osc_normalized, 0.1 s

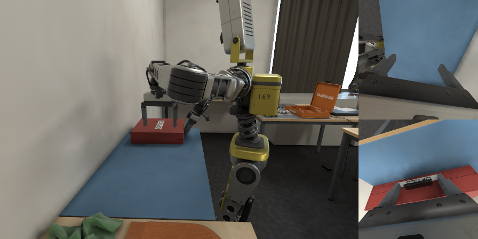R 367 -185 41, 44 16 -88, -33 94 0, 95. L 309 293 231, 0 0 -100, 97 25 0, 110. Base. Camera -39 959 466, 36 -89 -28, -93 -37 0

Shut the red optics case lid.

[-0.007, 0.000, 0.016, -0.005, 0.021, 0.000, -1.00, 0.000, 0.000, 0.000, 0.000, 0.000, 0.000, -1.00, 0.000, 0.000, 0.000]
